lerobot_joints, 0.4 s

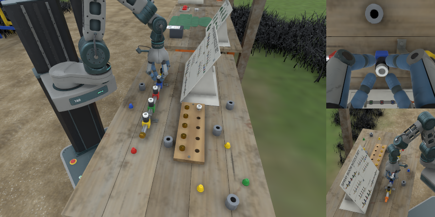R joints -43 -33 6 131 0 43 -11, 251 389 86, 0 0 -100, 5 100 0, 33, tips 0 -26 157, 25 0 157, 0 27 157, -25 0 157. Torso joints 586. Base. Camera 943 -108 588, -61 46 -65, 61 79 -2
{"j1.pos": -42.7, "j2.pos": -33.4, "j3.pos": 6.3, "j4.pos": 131.2, "j5.pos": 0.2, "j6.pos": 42.6, "j7.pos": -11.4, "grip.pos": 21, "thumb_x.pos": 0.0, "thumb_y.pos": -25.5, "thumb_z.pos": 157.4, "index_x.pos": 25.4, "index_y.pos": 0.0, "index_z.pos": 156.6, "middle_x.pos": 0.0, "middle_y.pos": 26.5, "middle_z.pos": 157.2, "ring_x.pos": -25.2, "ring_y.pos": 0.0, "ring_z.pos": 157.0, "t1.pos": 585.7, "forward.pos": 0.0, "left.pos": 0.0, "turn_left.pos": 0.0}

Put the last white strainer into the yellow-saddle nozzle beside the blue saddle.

{"j1.pos": -38.5, "j2.pos": -32.2, "j3.pos": 3.0, "j4.pos": 127.4, "j5.pos": 0.3, "j6.pos": 49.6, "j7.pos": -17.4, "grip.pos": 20, "thumb_x.pos": 0.0, "thumb_y.pos": -25.8, "thumb_z.pos": 157.4, "index_x.pos": 25.7, "index_y.pos": 0.0, "index_z.pos": 157.7, "middle_x.pos": 0.0, "middle_y.pos": 25.0, "middle_z.pos": 157.2, "ring_x.pos": -25.1, "ring_y.pos": 0.0, "ring_z.pos": 156.9, "t1.pos": 585.7, "forward.pos": 0.0, "left.pos": 0.0, "turn_left.pos": 0.0}
